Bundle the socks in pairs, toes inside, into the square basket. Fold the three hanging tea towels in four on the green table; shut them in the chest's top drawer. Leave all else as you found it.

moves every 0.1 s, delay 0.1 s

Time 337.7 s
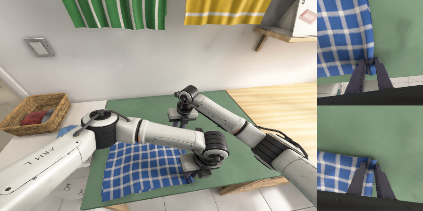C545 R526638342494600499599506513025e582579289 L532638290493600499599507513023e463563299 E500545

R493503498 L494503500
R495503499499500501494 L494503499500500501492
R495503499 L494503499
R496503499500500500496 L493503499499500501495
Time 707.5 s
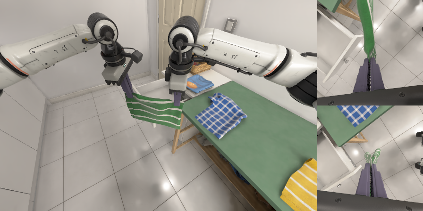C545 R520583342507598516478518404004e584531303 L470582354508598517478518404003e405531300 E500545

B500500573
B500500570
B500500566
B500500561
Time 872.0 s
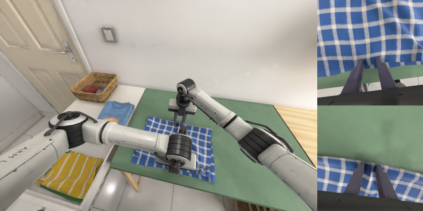C545 R530637355500600502597500477030e573577293 L516637298503599514598500478032e440567301 E500545

hold
hold
R501505499
R501505499499500500494 L500503500499500500495
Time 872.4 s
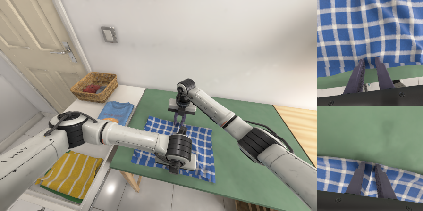C545 R530637355500600502597500478027e573577293 L516637298503599515598501478026e440567301 E500545

hold
hold
hold
R501505499500500500494 L500503500500500500494
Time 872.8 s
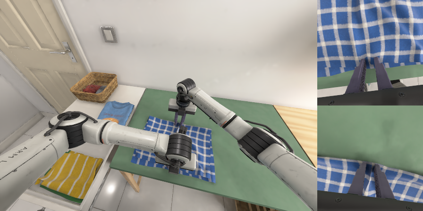C545 R530637355500600501598500478021e573577293 L516637298503599514598500478022e440567301 E500545

hold
L500504500
R501504499
R501504499500501500494 L500503500499500500494
R500505499
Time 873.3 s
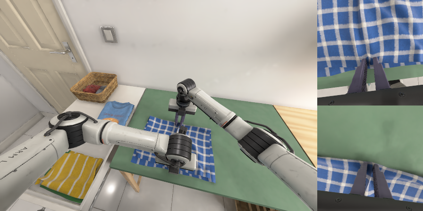C545 R530637355500600502598500478012e574577293 L516637298503599514598501478011e440567301 E500545

R500505500499500500500
hold
R501504500500500500496 L500503500500500499497
L500504500
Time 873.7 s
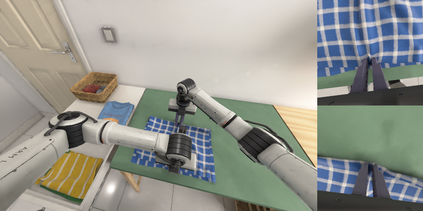C545 R530637355500600502598500478010e573577293 L515637298503599514598500478006e439567301 E500545

R501504499
L500503500
R501504499499500500495 L500503500500500500495
hold
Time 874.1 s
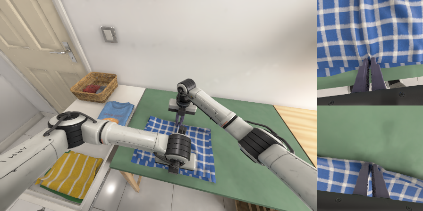C545 R530637355500600502598500478008e573577293 L515637298503599514598500478002e439567301 E500545

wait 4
R501505500
hold
hold
R501504500
hold
hold
R501503500501501499500 L501502499498501500500
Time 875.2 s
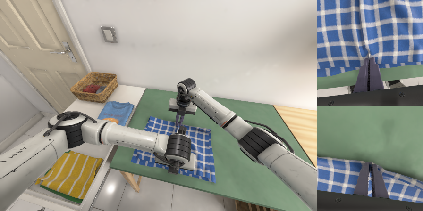C545 R530637355500600501598500478008e573577293 L515637298503599515598500478002e439567301 E500545

R501501500 L501500499
R501499500 L501498499
R501497500 L501496499
R500494500 L500494500
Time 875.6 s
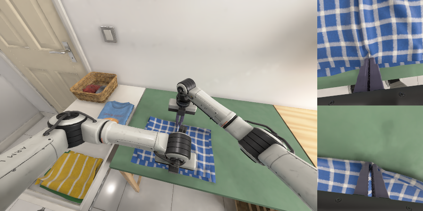C545 R530637354501600502597500477008e574577292 L516636297503599513597500477002e439566301 E500545

R500492500 L500492500
R500491500 L499492500
R500491500 L500492500
R500492500 L500492500
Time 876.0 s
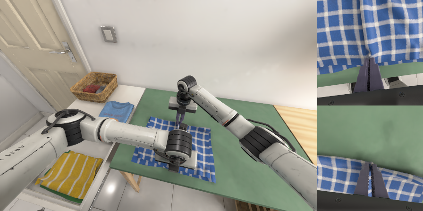C545 R530633354501600502597500477008e574576293 L515632297503599513597500478002e439565302 E500545

R500493500 L500492500
R500496500
hold
hold
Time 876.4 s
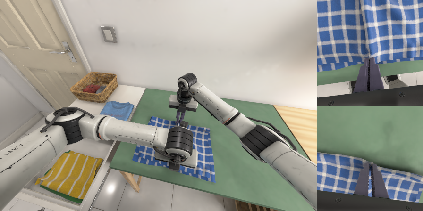C545 R530631354501600502597500477007e574575293 L515630297503599513597500477002e439564302 E500545

R500500500
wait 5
L502502506
L503504512500499500500
L502505511
L502505507501500500500
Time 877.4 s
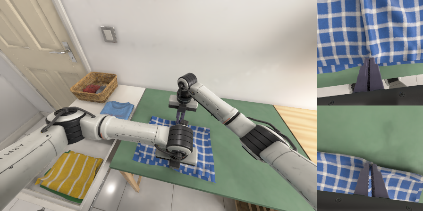C545 R530631354501600502597500477007e574575293 L516631301503599513598500478002e440564302 E500545

L501504505
L501504504500500500510
L500503503500500500507
L500501501
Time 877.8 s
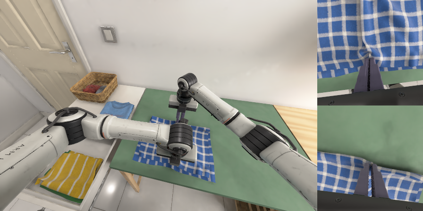C545 R530631354501600502597500477007e574575293 L517633303503599513598500478002e440564302 E500545

hold
hold
hold
L500500500500500500509
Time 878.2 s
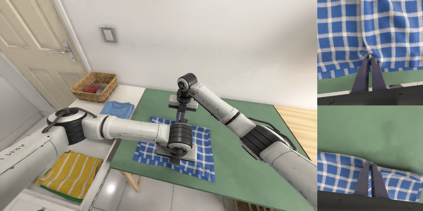C545 R530631354501600502597500477007e574575293 L517633303503599514598500478008e440564302 E500545

hold
hold
hold
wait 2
L500500500500500500509
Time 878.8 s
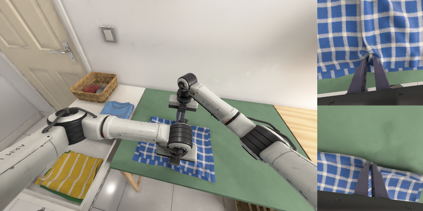C545 R530631354501600502597500477007e574575293 L517633303503599514598500478017e440564302 E500545

hold
L500500499500500500516
L498497492
L497495486
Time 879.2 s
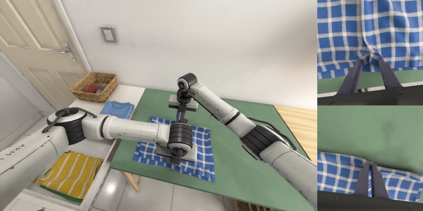C545 R530631354501600502597500477007e574575293 L516633301503599514598500478042e440564302 E500545

L497498486498500500500
L498502488496500501500
L498503489495500501500
L498503490495500501500
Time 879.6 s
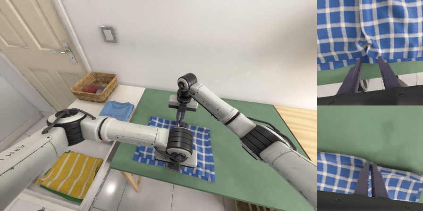C545 R530631354501600502597500477007e574575293 L515633296502600509598500478042e440565301 E500545

L498502494
hold
hold
hold
L500502501499504501500
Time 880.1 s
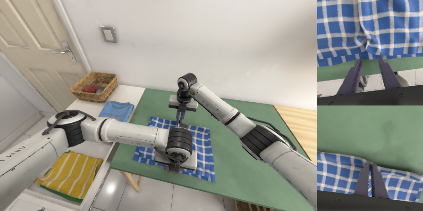C545 R530631354501600502597500477007e574575293 L515633294501600506598500478042e439566301 E500545

L500505502497508501500
L501506502497509501500
L500505501497509501497
L500505501497509501500
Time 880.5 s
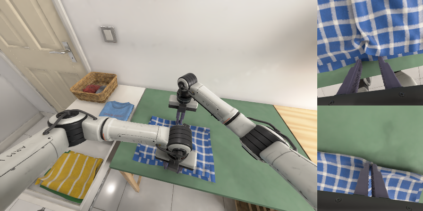C545 R530631354501600502597500477007e574575293 L515635295500600502594501466042e440566301 E500545

L500505501497508501500
L500503501498505500500
hold
hold
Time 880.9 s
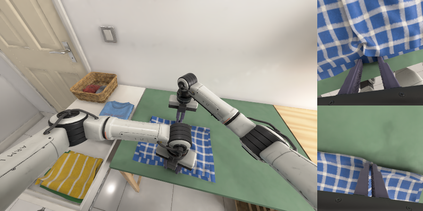C545 R530631354501600502597500477007e574575293 L515637295499600499591500458039e440566301 E500545

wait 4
L500501500
L500502500
L500502500
L500502500
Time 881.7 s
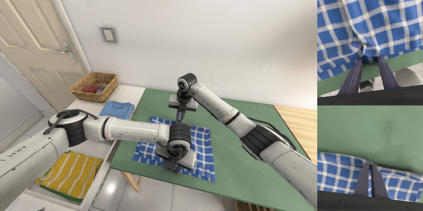C545 R530631354501600502597500477007e574575293 L515637295500600499591500458039e440566301 E500545

hold
L500502500
hold
L500503500
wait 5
L500502500500500500496
hold
L500503500500500500490
hold
hold
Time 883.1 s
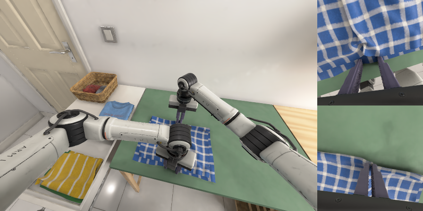C545 R530631354501600502597500477007e574575294 L515637295500600500591500458036e440566301 E500545

hold
L500502500499500500495
hold
L500503500
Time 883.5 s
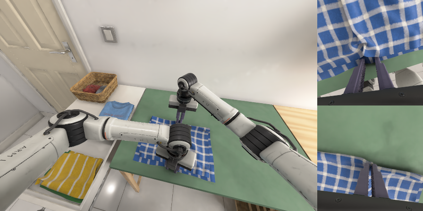C545 R530631354501600502597500477007e574575294 L515637295500600499591500458025e440566301 E500545

hold
L500503500500500500495
hold
hold
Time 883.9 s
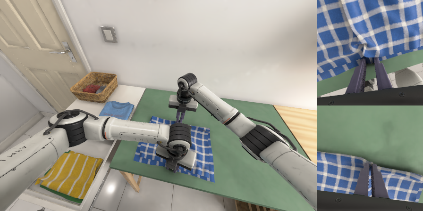C545 R530631354501600502597500477007e574575294 L515637296500600499591500458021e440566301 E500545

hold
L500503499500500500494
hold
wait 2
L500502499499500500494
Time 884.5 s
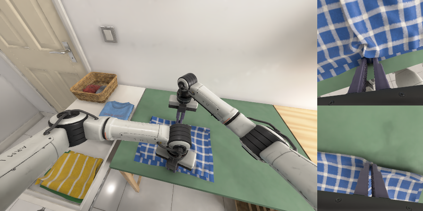C545 R530631354501600502597500477007e574575294 L515637296500600500591500459016e440566301 E500545

hold
hold
L499503499
L499503499500500501497
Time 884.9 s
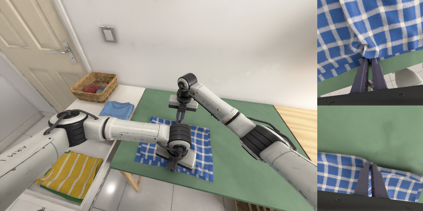C545 R530631354501600502597500477007e574575294 L515637295500600499591500459010e440566301 E500545

L499503499500500501505
hold
hold
L500504500499500500495
hold
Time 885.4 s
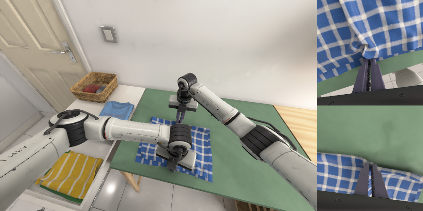C545 R530631354501600502597500477007e574575294 L515637295499600500591500458005e440566301 E500545

L499503499
hold
hold
hold
